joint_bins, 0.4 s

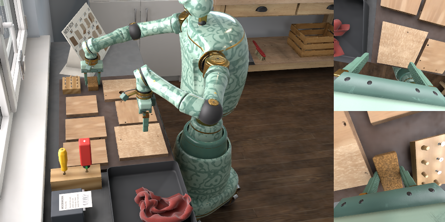R joints 77 28 -69 72 104 -111 -15, 593 -199 42, 1 2 -100, 100 2 1, 54. L joints 101 75 -81 123 136 -120 90, 403 340 191, 0 0 -100, 0 -100 0, 110. Torso joints 276. Base. Camera 610 1639 1215, -18 -78 -59, -98 19 6

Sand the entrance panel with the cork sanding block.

141 144 123 167 155 108 163 102 128 128 128 128 128 128 128 255 128 128 128 128
